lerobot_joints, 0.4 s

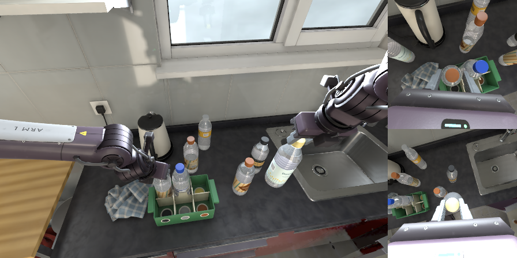R joints 137 69 -116 125 -83 4 -34, 463 -291 1177, 39 -1 -92, -3 -100 0, 31. L joints 107 43 -123 123 -51 -28 -31, 483 122 1000, 49 -12 -86, -24 -97 0, 52. Torso joints 815. Base. Head 0 44. Camera 139 -2 1531, 72 0 -69, 0 -100 0
{"right_j1.pos": 137.3, "right_j2.pos": 69.2, "right_j3.pos": -116.2, "right_j4.pos": 125.4, "right_j5.pos": -82.9, "right_j6.pos": 4.4, "right_j7.pos": -33.7, "right_grip.pos": 28, "left_j1.pos": 106.6, "left_j2.pos": 42.6, "left_j3.pos": -122.7, "left_j4.pos": 123.1, "left_j5.pos": -50.7, "left_j6.pos": -27.9, "left_j7.pos": -30.8, "left_grip.pos": 47, "t1.pos": 815.4, "forward.pos": 0.0, "left.pos": 0.0, "turn_left.pos": 0.0, "pan.pos": 0.0, "tilt.pos": 43.5}

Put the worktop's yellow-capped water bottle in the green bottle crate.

{"right_j1.pos": 147.5, "right_j2.pos": 54.2, "right_j3.pos": -120.8, "right_j4.pos": 118.7, "right_j5.pos": -76.4, "right_j6.pos": 17.3, "right_j7.pos": -34.5, "right_grip.pos": 0, "left_j1.pos": 112.1, "left_j2.pos": 47.0, "left_j3.pos": -120.7, "left_j4.pos": 125.2, "left_j5.pos": -56.1, "left_j6.pos": -21.9, "left_j7.pos": -29.0, "left_grip.pos": 47, "t1.pos": 815.9, "forward.pos": 0.0, "left.pos": -0.1, "turn_left.pos": 0.0, "pan.pos": 0.1, "tilt.pos": 43.5}
